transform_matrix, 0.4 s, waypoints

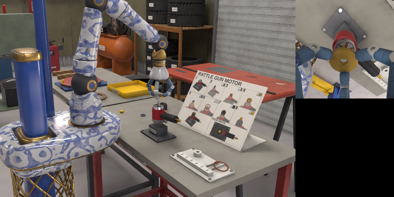R 394 -64 189, 1 1 -100, 25 -97 -1, 41, tips 0 -31 133, 24 14 132, -24 13 132. Base. Camera -423 -1263 637, 51 81 -30, 85 -53 0
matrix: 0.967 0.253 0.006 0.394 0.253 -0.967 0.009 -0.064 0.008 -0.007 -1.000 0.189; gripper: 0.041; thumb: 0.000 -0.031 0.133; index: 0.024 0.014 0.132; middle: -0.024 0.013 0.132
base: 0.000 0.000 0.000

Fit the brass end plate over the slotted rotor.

matrix: 0.967 0.253 -0.011 0.393 0.253 -0.967 0.002 -0.070 -0.010 -0.005 -1.000 0.176; gripper: 0.026; thumb: 0.000 -0.027 0.132; index: 0.020 0.011 0.131; middle: -0.019 0.011 0.130
